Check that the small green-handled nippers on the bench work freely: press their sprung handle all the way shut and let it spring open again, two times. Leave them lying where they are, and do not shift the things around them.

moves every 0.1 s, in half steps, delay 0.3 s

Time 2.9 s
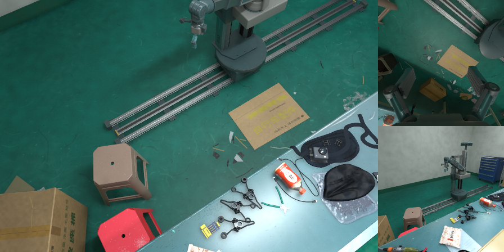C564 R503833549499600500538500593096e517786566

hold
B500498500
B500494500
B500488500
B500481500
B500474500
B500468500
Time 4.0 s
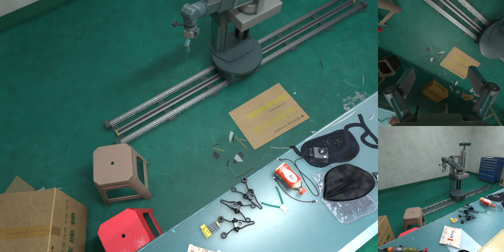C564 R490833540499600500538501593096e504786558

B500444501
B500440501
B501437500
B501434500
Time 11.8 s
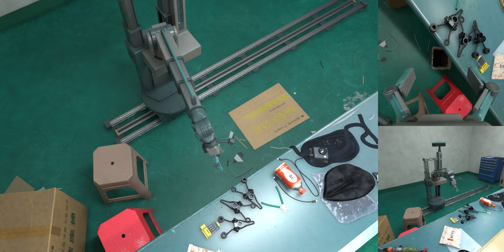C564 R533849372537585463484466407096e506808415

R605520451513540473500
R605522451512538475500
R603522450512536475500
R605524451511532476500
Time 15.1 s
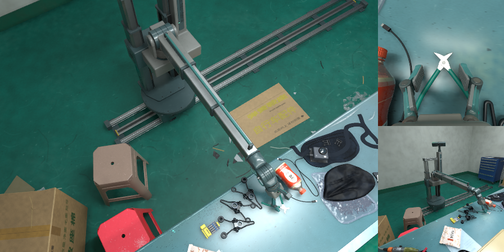C564 R606887331546577455430500429068e567844379

hold
R500500500501500498460
R500500500501500498460
R500500500500500500460
R500500500500500500460
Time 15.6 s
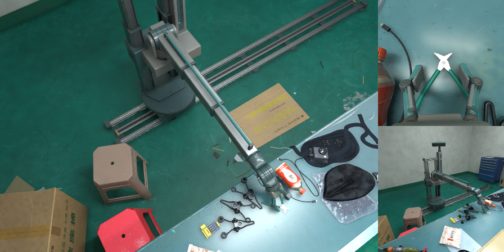C564 R606887331546577455430500429068e567844379

R500500500500500500460
R502502501500500500468
hold
hold
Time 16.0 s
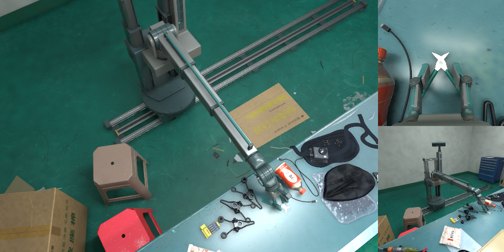C564 R606887331546576455430500429039e567844378

hold
hold
R500502500500500500490
hold
hold
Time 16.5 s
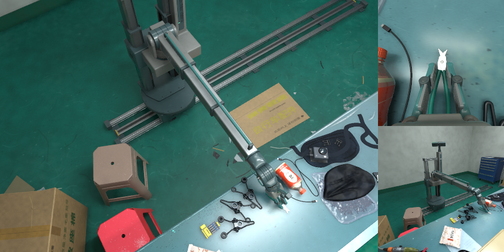C564 R606887331546576455430500429020e567844379

R500502500500500500523
hold
hold
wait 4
R502502501
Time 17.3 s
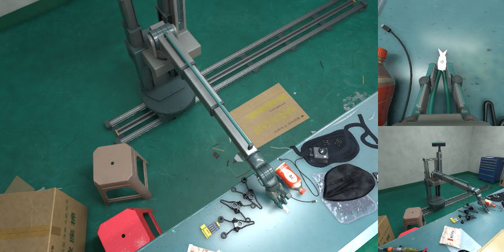C564 R606887331546576455430500429020e567844379

R504502495
R509502488
R512502481
R512502475
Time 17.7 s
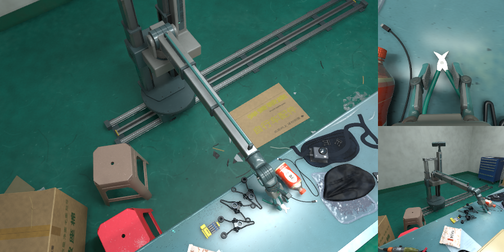C564 R606887331546576455430500429043e567844379

R510502474
R505502476
R499502480
R495502485
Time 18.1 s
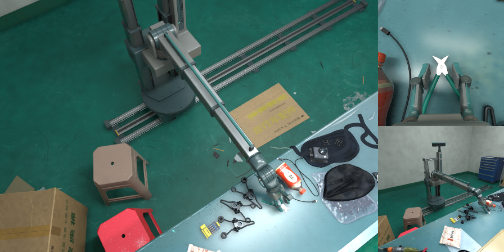C564 R608887329546576455430500429043e569844375

R493502491
R491502495
R491502496
R489502496
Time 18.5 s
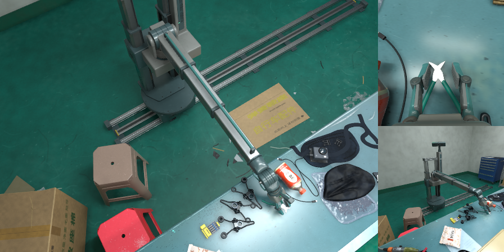C564 R608887326546576455430500429043e569844373

R489502496
R489502496
hold
hold
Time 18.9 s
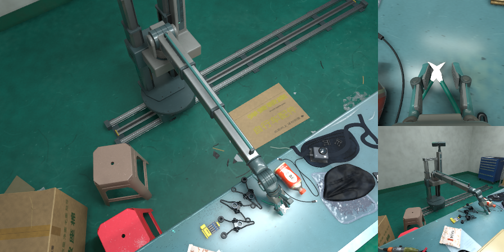C564 R607887325546576455430500429043e568844373

hold
hold
R498502512500500500511
R498502523
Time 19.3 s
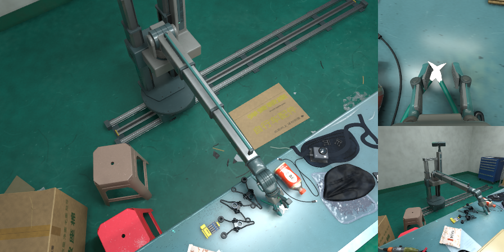C564 R605887325546576455430500429043e567844372

R494502532
R490500532
R491500524
hold
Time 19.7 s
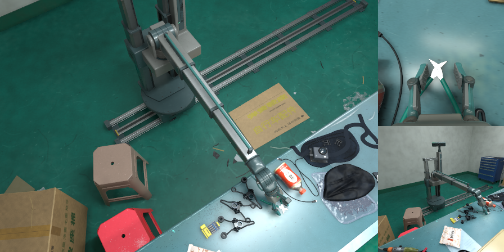C564 R605887327546576454430500429054e566845375

R498500506
R499500502502500501460
R500500500502500501460
R500500500500500500460
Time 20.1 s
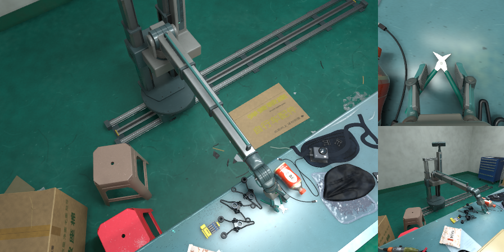C564 R604887330546576454430500429054e565845378

R498500499500500500464
hold
hold
hold
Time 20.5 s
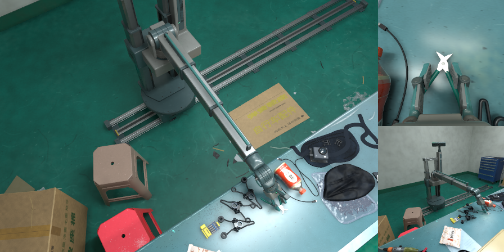C564 R604887331546576455430500429027e565844378

hold
R504504501
R512504502500500500490
R522504504
R522504504
R516504502
hold
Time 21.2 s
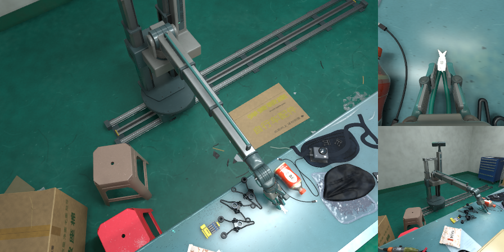C564 R604887331546576455430500429019e566844378

hold
hold
hold
hold
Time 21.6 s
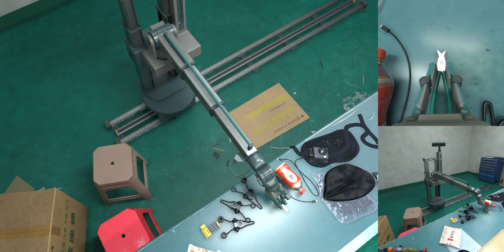C564 R606887331546576455429500429019e567844378

R504504500500500500523
hold
hold
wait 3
R501502496
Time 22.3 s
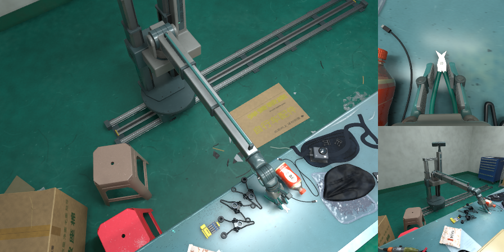C564 R607887331546576455430500429033e568844378

R506502490
R511502483
R513502477
R509502476
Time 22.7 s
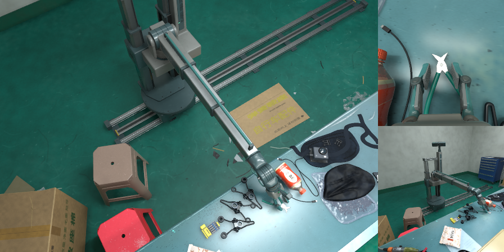C564 R606887331546576455429500429042e568844378

R504502478
R501502481
R496502488
R495502492
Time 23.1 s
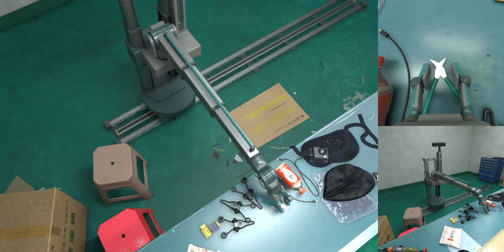C564 R608887328546577455429500429042e569844375

R491502495
R490502494
R489502496
R489502496
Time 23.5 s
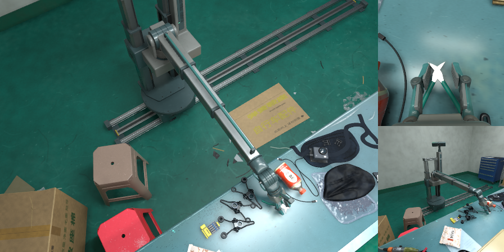C564 R608887326546576455430500429042e569844373

R490502498
R492502499
hold
R496502499
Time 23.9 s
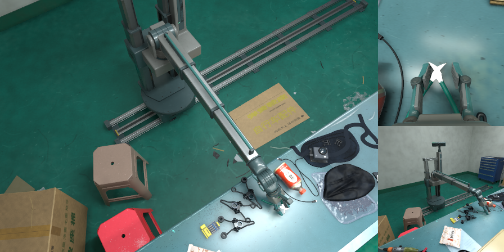C564 R606887325546576455430500429042e568844373

hold
hold
R499488502500500500506
R498474506
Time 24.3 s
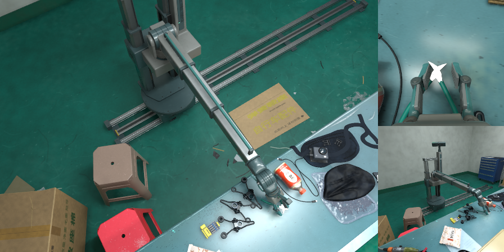C564 R605887325546576455430500429042e567844372

R493448517
R485428528
R473408543
R460396553500500500540
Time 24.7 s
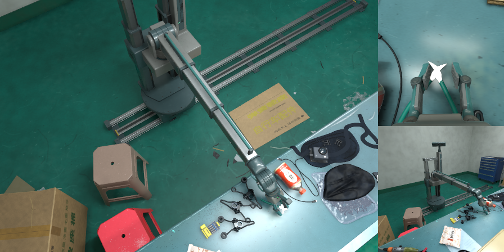C564 R605886325546576454430500429042e567843373

R447392563500500500540
R442394566500500500540
R443406564500500500532
R450418558
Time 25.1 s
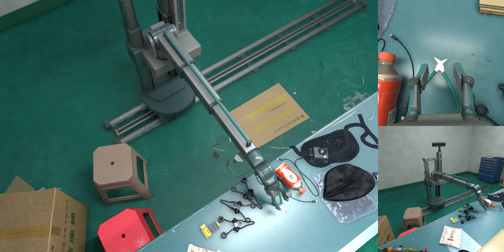C564 R601873331546576455430500429053e563831378

R460438547
R470456533
R482476519
hold
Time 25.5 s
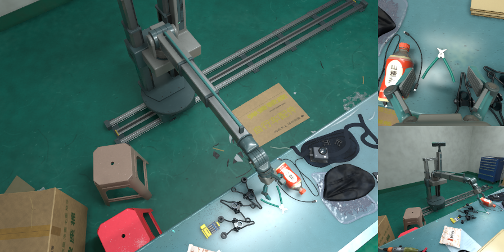C564 R591855342546576454430500429096e553815391

R499496504
hold
hold
hold
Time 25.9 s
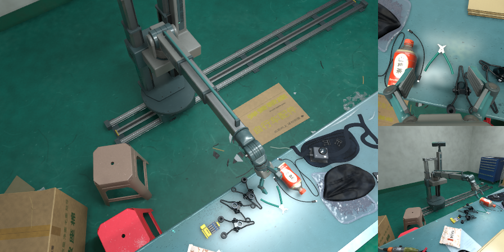C564 R588851346546576454430500429096e550812393

hold
hold
hold
hold
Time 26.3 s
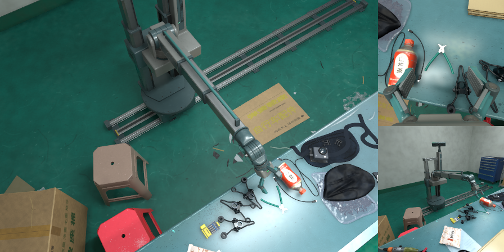C564 R588851346546576454430500429096e550812393

hold
hold
hold
hold
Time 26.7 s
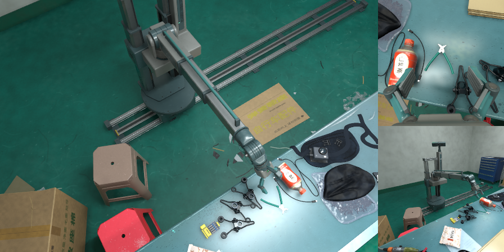C564 R588851346546576454430500429096e550812393

done
